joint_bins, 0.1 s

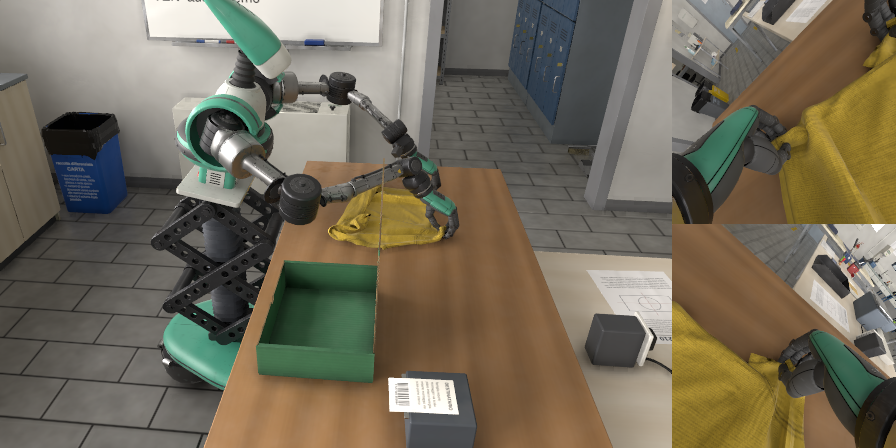R joints 79 40 -71 87 46 -67 49, 654 -165 813, -1 0 -100, 100 0 -1, 0, tips 17 50 116, 21 62 123, 4 61 122, -13 65 122, -27 67 110. L joints 96 33 -96 92 51 -62 65, 620 69 814, 1 1 -100, -100 10 -1, 0, tips 17 -46 118, 21 -60 123, 4 -62 122, -13 -66 122, -28 -68 110. Torso joints 180. Base. Camera 484 -1538 1597, -8 87 -49, 100 9 1

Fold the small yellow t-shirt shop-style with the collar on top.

128 128 128 129 128 128 129 0 127 127 129 128 128 128 128 128 128 128 127 128 128 128 128 128 129 128 129 128 128 128 0 128 129 129 128 128 128 128 128 128 128 128 128 128 129 128 128 128 128 128
